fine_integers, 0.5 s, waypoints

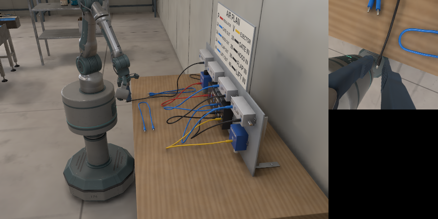R 288 -198 834, 7 22 -97, 14 -97 -20, 26. Base. Camera 487 -1783 1663, 1 87 -50, 100 -1 -1
28753,-19847,83375,-29204,-1932,-1235,2624,0,0,0

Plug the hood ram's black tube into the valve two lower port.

28016,-18438,79127,-28868,-2037,-1423,2124,-8,26,1
